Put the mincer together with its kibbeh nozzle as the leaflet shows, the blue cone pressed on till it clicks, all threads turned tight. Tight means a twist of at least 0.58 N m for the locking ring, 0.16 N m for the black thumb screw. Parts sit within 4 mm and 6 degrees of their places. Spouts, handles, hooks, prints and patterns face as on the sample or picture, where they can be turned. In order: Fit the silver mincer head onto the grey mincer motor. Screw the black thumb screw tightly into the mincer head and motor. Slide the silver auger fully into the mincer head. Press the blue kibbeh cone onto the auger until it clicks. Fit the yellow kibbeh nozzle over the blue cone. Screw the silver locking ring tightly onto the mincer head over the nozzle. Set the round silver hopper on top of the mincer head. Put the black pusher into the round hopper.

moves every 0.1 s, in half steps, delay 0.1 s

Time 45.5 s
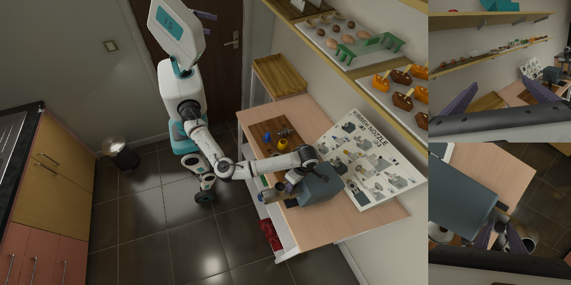C555 R571730341501600499426500433039e497679340 L486638543595517475473506404128e427690600

R500500500500392500500
R500500500500392500500
R500500500500392500500
R500500500499392498500
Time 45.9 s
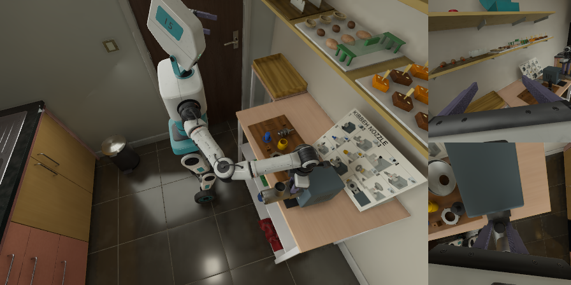C555 R571730341501600500498500400039e497679340 L486638543595517475473506404128e427690600

R500500500499392498500
R500500500500392500500
R500500500500392500500
R500500500500392500500
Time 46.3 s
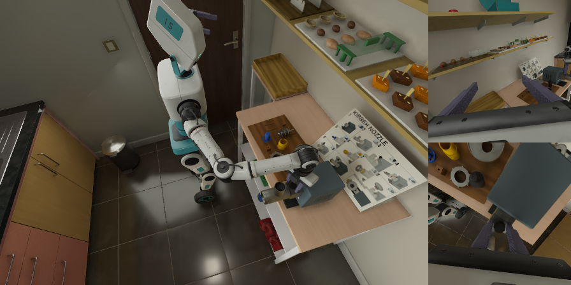C555 R571730341501600501572500431039e496679339 L486638543595517475473506404128e427690600

R500500500498392501500
R500500500498392501500e504492502 Le498500501
R500500500500392500500
R500498500500392500500
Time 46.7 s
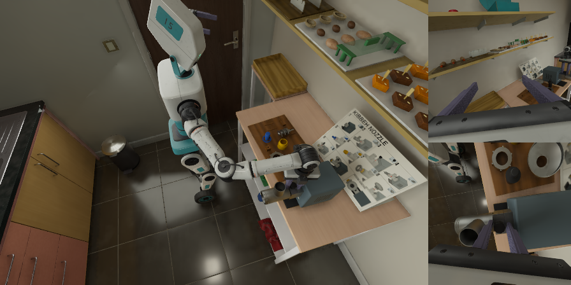C555 R571730341500600501600500505039e497678340 L486638543595517475473506404128e427690600

R500500500500392500500
R500500500500392500500
R500500500500392500500
R500500500500398500486
